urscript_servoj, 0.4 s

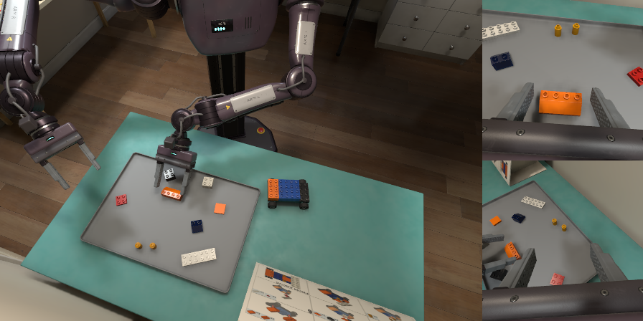R joints 54 108 -66 107 -27 25 -103, 492 -462 203, 67 38 -64, 49 -87 0, 72. L joints 52 -8 -90 77 -6 -62 -102, 491 -273 53, 70 -38 -61, -48 -88 0, 76. Torso joints 680. Base. Camera 883 -130 807, -50 10 -86, 20 98 0
servoj([0.9406, 1.8846, -1.1565, 1.8683, -0.4725, 0.4359, -1.7903]) # right
rq_move(87) # right
servoj([0.9126, -0.1340, -1.5674, 1.3371, -0.1061, -1.0770, -1.7814]) # left
rq_move(79) # left
set_torso([0.680])
set_base([0.000, 0.000, 0.0000])

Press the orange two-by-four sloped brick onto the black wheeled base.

servoj([0.9406, 1.8838, -1.1559, 1.8701, -0.4725, 0.4337, -1.7893]) # right
servoj([0.9111, -0.1448, -1.6374, 1.2703, -0.0513, -1.0156, -1.7601]) # left
set_base([0.000, 0.000, -0.0001])
